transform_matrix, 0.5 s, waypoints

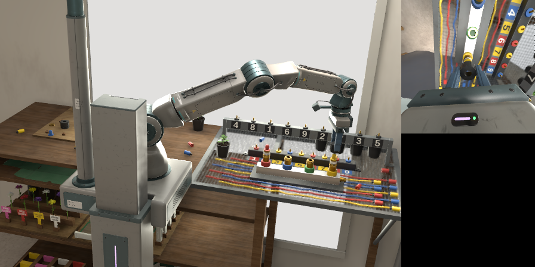R 402 -600 163, -1 0 -100, 96 27 -1, 36. Base. Camera -1418 -563 962, 89 23 -40, 26 -96 3
matrix: -0.271 0.963 -0.012 0.402 0.963 0.271 -0.004 -0.600 0.000 -0.013 -1.000 0.163; gripper: 0.036
base: 0.000 0.000 0.000

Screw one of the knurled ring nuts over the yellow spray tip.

matrix: -0.266 0.964 -0.010 0.402 0.964 0.266 0.001 -0.598 0.003 -0.009 -1.000 0.122; gripper: 0.025
